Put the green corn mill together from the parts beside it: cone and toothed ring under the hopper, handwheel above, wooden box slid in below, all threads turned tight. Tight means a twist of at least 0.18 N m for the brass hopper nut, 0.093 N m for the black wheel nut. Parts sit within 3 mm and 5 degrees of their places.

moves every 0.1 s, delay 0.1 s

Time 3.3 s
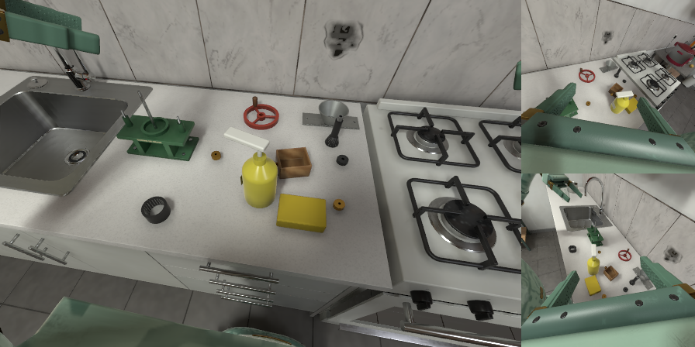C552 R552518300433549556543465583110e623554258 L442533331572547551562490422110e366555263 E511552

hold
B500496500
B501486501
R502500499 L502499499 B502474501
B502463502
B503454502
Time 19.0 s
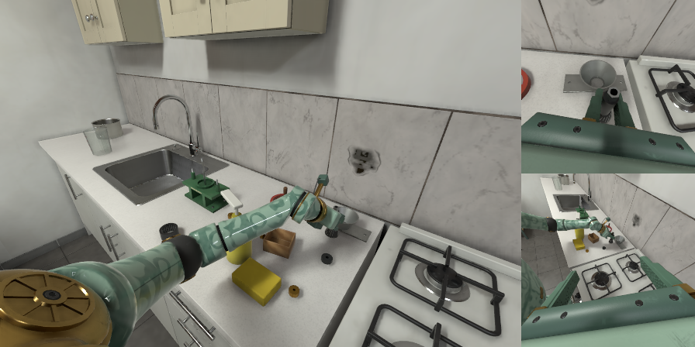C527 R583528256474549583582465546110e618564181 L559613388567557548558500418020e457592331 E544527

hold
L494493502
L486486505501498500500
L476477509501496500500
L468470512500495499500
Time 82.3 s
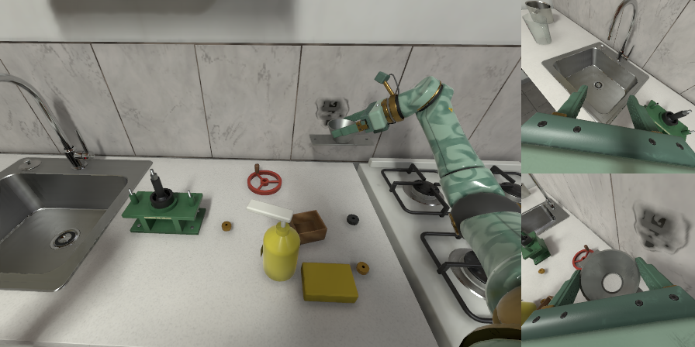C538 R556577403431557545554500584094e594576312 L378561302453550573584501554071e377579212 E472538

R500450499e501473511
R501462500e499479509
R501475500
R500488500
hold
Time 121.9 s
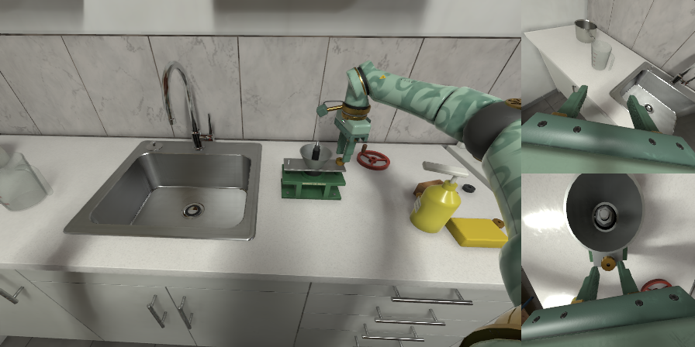C538 R559598390500600500468500595033e588541323 L378561302453550573584500554071e377578213 E472538

R498517500500470500500
R499518499500483500500
hold
R501500500500499500500
hold
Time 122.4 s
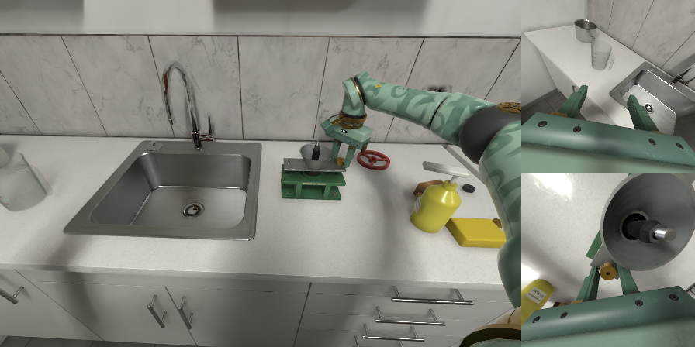C538 R559603390500600500434500575033e588543324 L378561302453550573584500554071e377578212 E472538

hold
R500500499500500500483
hold
hold
hold
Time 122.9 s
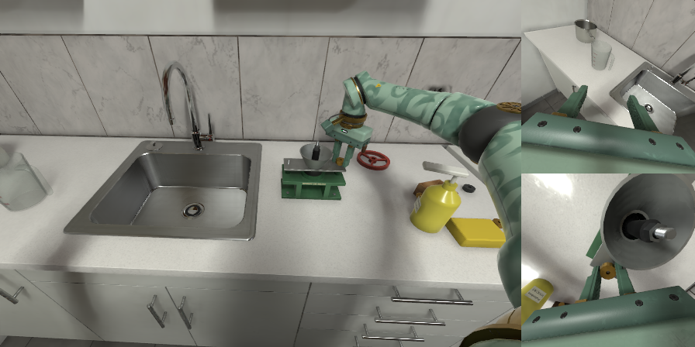C538 R559603390500600500433500575026e588543324 L378561302453550573584500554071e377578212 E472538

hold
R500499499500514500500
R500499499500535500500
R500500499500547500500
R500500499500550500500
R500500499500550500500
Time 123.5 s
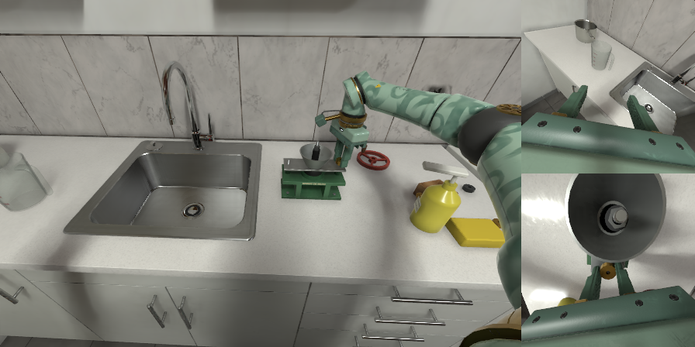C538 R559603390500600500491500600026e588544324 L378561302453550573584500554071e377578213 E472538

R500500499500551501500
R500500499500551501500
R500500499500551500500
R500500500500551500500
R500500500500550500500
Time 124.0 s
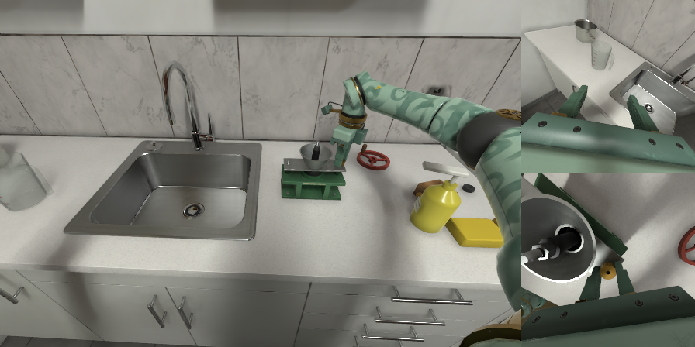C538 R559603390500600500578500563026e588545324 L378561302453550573584500554071e377578213 E472538

R500500500500550500500
R500500500500551500500
R500500500500551501500
R500500500500550501500
R500500500500551501500
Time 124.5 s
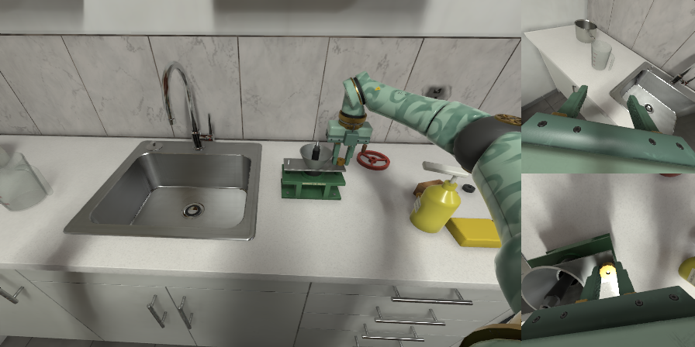C538 R559603390500600500596500472026e588547324 L378561302453550573584500554071e377578213 E472538

R500500500500551501500
R500500500500550501500
R500500500500551501500
R500500500500550501500
R500500500500550501500
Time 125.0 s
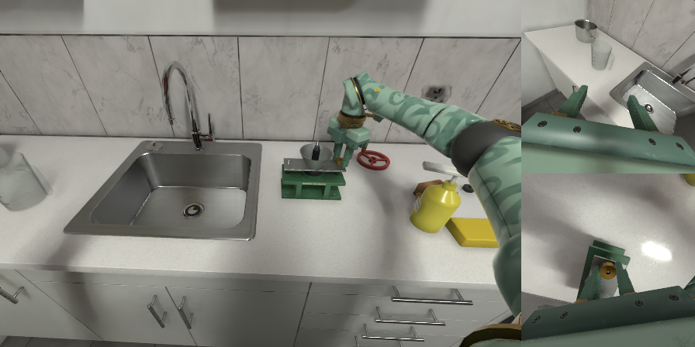C538 R559603390500600500539500408026e587549324 L378561302453550573584500554071e377578213 E472538

R501500500500550500500
R501500499500551500500
R501500499500551500500
R501500499500550500500
R500500499500537500500
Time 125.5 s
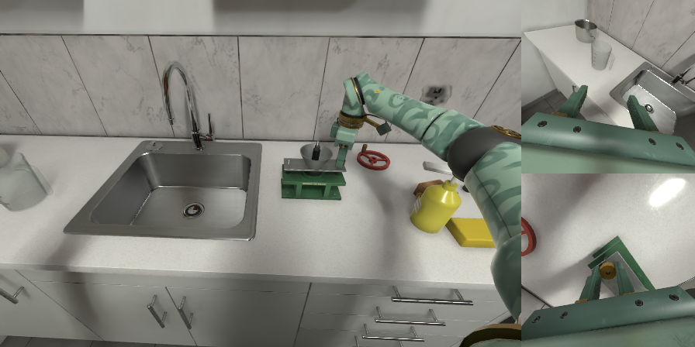C538 R559603390500600500439500421026e587552323 L378561302453550573584500554071e377578212 E472538

R500500499500517500500
hold
hold
R501500499500499500510
R501500499500499500507
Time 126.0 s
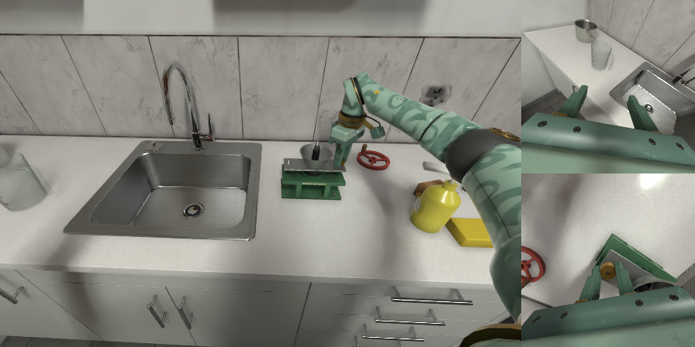C538 R559604390500600500428500431027e587552323 L378561302453550573584500554071e377578212 E472538

hold
R500499500
R500497500501498500500
R500487500501491500500
R501480499500481500500
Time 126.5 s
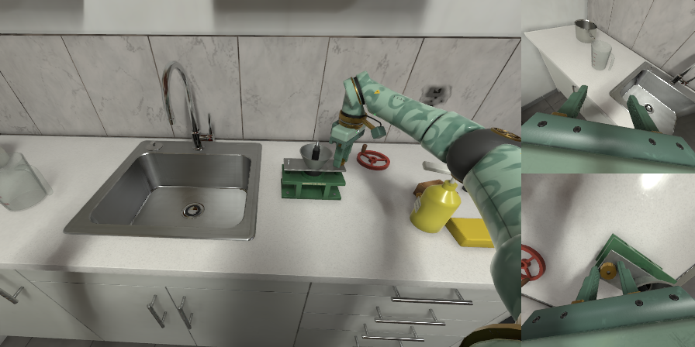C538 R559601390500600501432501426033e588551323 L378561302453550573584500554071e377578212 E472538

R501485499500466500500
R501495500500454500500
R502500500500450500500
R502500499500448499500
R501499499500448499500
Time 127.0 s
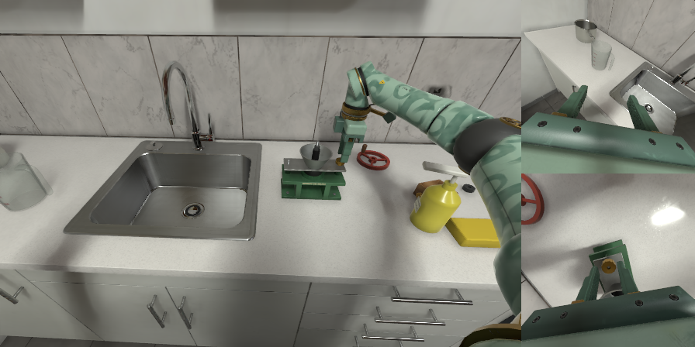C538 R560598390500600500499500400033e588548323 L378561302453550573584500554071e377578212 E472538

R500499500500448500500
R500499500500448500500
R500500499500448500500
R500499500501448500500
R500499500501448500500
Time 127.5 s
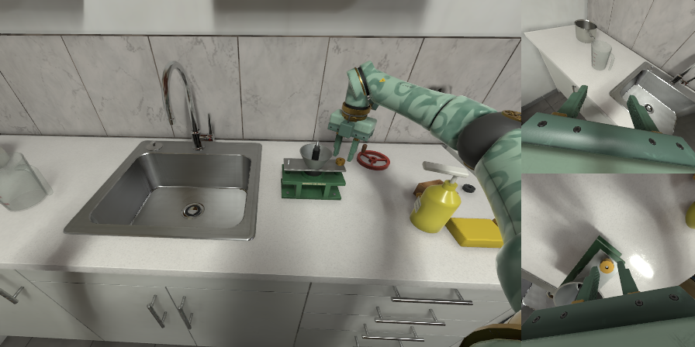C538 R560598390500600500589500454033e588545323 L378561302453550573584500554071e377578213 E472538

R501499499500448499500
R500500499500448499500
R500500500500448500500
R500499500500448500500
R500499500500449500500
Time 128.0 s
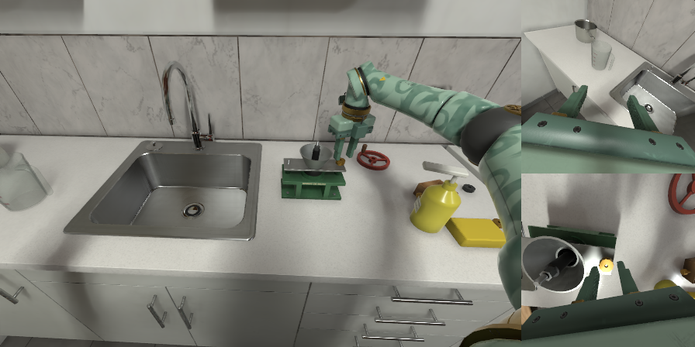C538 R560598390500600500587500550033e588543323 L378561302453550573584500554071e377578213 E472538

R500499499500449500500
R500500499500448500500
R500500499500448500500
R500499500500448500500
R499499500500448500500
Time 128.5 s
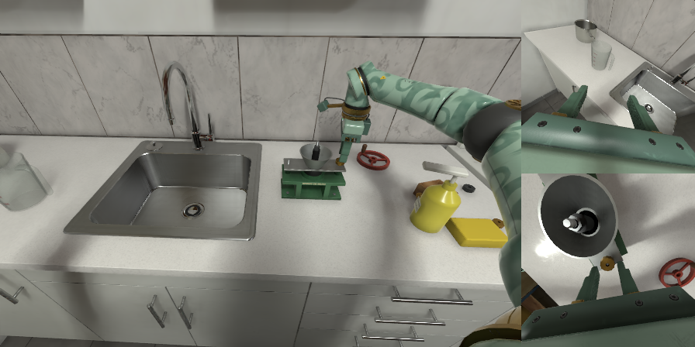C538 R560598390500600500506500600033e588541323 L378561302453550573584500554071e377578213 E472538

R498499500501448500500
R498502499501452500500
R499512499500464499500
R499519500500477499500
R499513500500489500500
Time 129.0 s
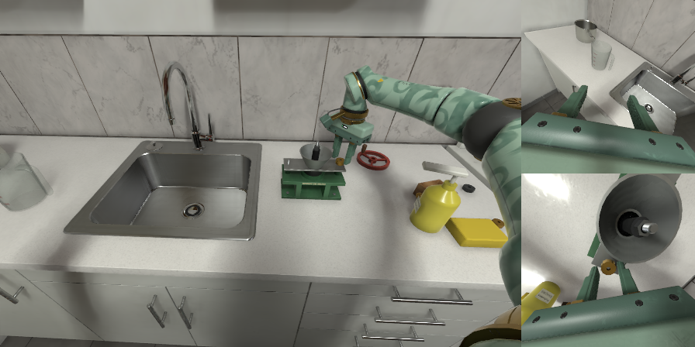C538 R559603390500600500435500576033e588542324 L378561302453550573584500554071e377578213 E472538

hold
R501499499
hold
R500500500500500500483
hold
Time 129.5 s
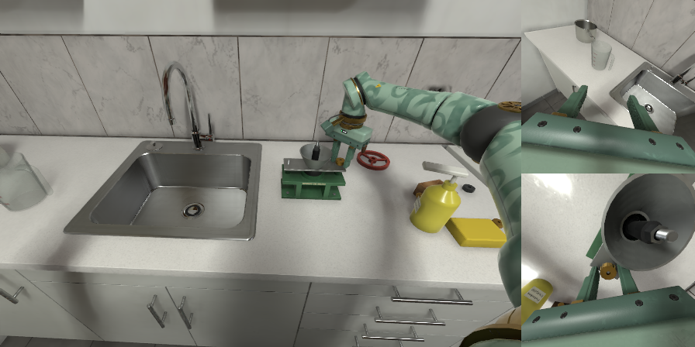C538 R559604390500600500433500574026e588542324 L378561302453550573584500554071e377578213 E472538

hold
hold
R500500500500505500500
R500500500500524500500
R500500500500542501500
R500500500500549501500
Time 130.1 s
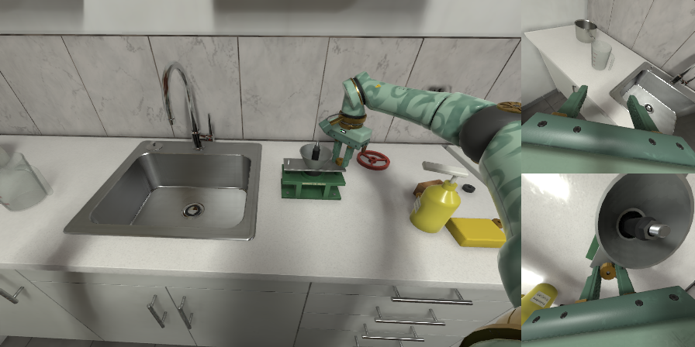C538 R559604390500600500446500584026e588543324 L378561302453550573584500554071e377578213 E472538

R500500499500551501500
R500500499500551501500
R500500499500551501500
R500500499500551500500
R500500499500551500500
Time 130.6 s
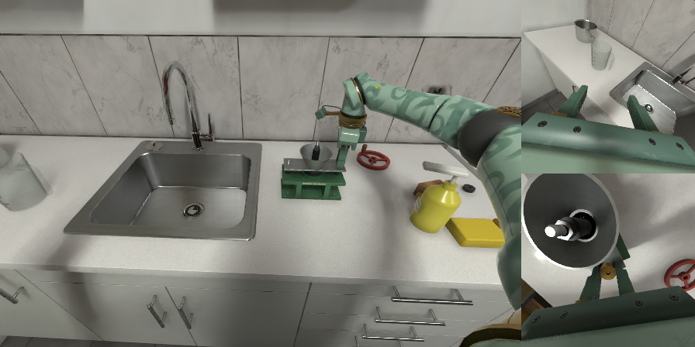C538 R559604390500600500538500592026e588544323 L378561302453550573584500554071e377578212 E472538

R500500499500550501500
R500500499500550501500
R500500499500550501500
R500500499499551501500
R500500499499552501500
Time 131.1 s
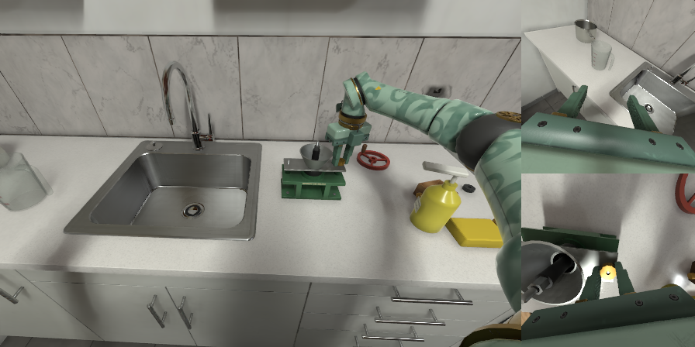C538 R559604390500600501599500511026e588546323 L378561302453550573584500554071e377578212 E472538

R500500499500551501500
R500500499500550501500
R500500499500551501500
R499500499500551501500
R499500499500551501500
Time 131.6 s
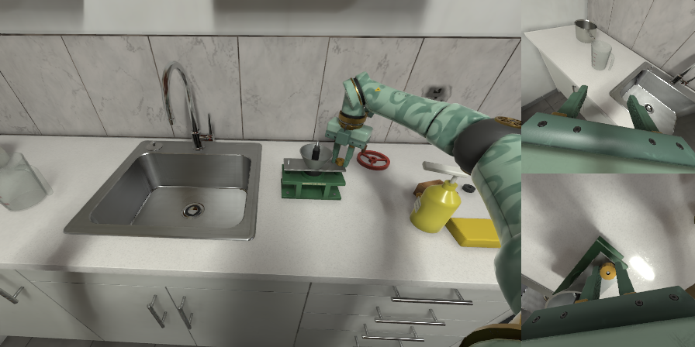C538 R559604390500600500565500424026e588548323 L378561302453550573584500554071e377578212 E472538

R499500499500551501500
R499500499500551501500
R499500499500551501500
R499500499500551501500
R499500499500550501500
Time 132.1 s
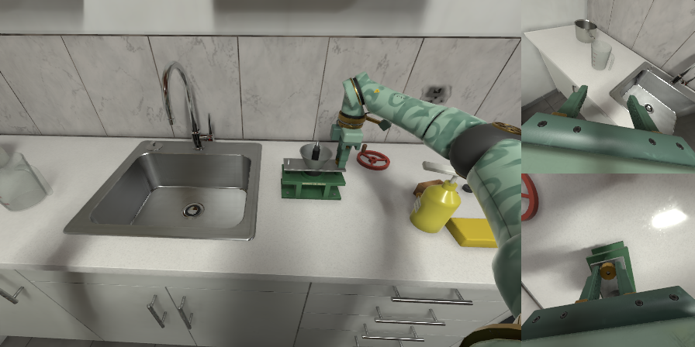C538 R559604390501600500482500402026e587550323 L378561302453550573584500554071e377578212 E472538

R500500500500545501500
R500500500500527501500
hold
R500500500500501500500
hold
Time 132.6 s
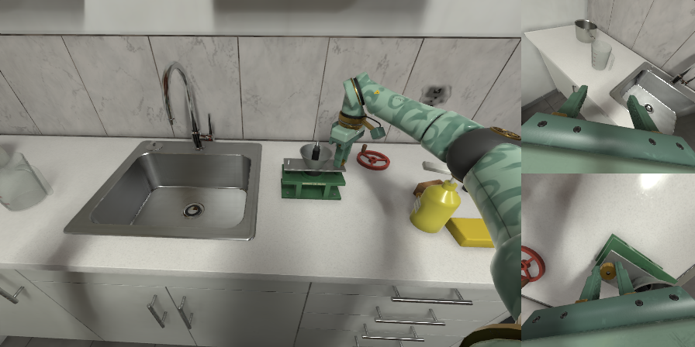C538 R559604390500600500428500430026e587552323 L378561302453550573584500554071e377578213 E472538

R500500500500500500510
R500500500500500500507
hold
hold
R500497499500498500500
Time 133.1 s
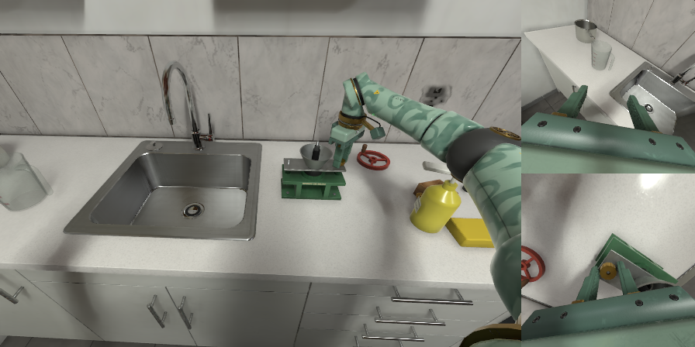C538 R559604390500600500428500431033e587552323 L378561302453550573584500554071e377578212 E472538

R501487499500491500500
R502479499500481500500
R502485499500467500500
R501495499500456500500
R502500500500453500500
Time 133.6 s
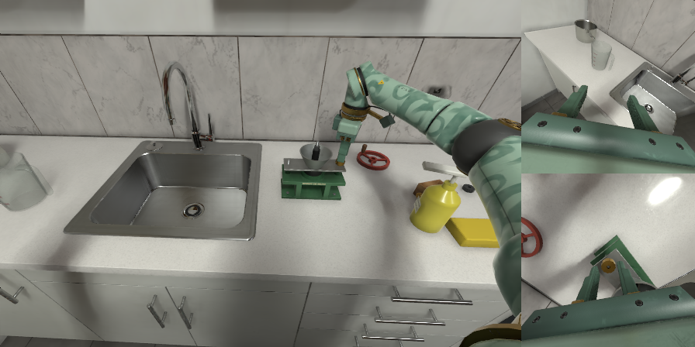C538 R560598390500600500469500405033e588548323 L378561302453550573584500554071e377578213 E472538

R502500500500452500500
R501500500501451500500
R500499500501450500500
R500499499500451499500
R501500499500451499500
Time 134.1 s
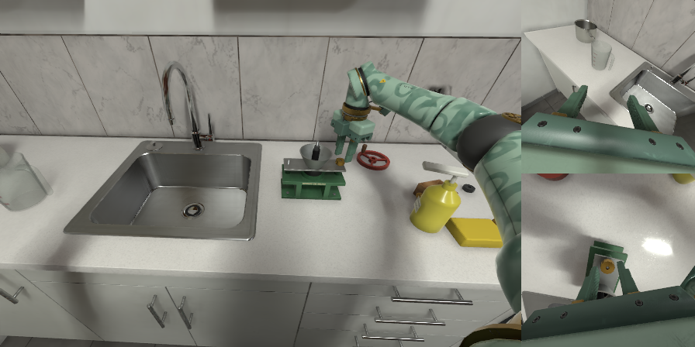C538 R560598390500600500558500418033e588546323 L378561302453550573584500554071e377578213 E472538

R500500500500451500500
R500499500500451500500
R500499500501451500500
R500500499500451500500
R499499499500451500500
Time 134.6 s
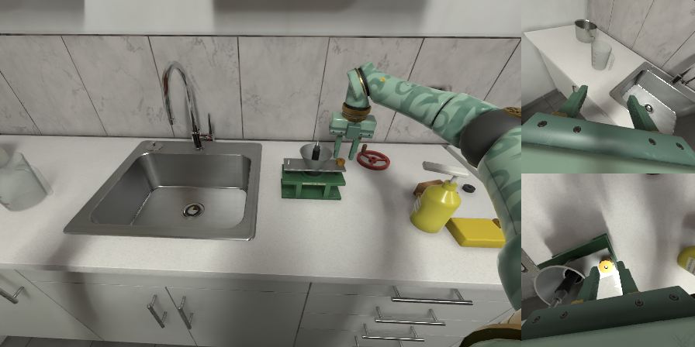C538 R560598390500600500600500499033e588544323 L378561302453550573584500554071e377578213 E472538

R499499500500451500500
R499500500500451500500
R498502500500456500500
R499511499501474500500
R499518499
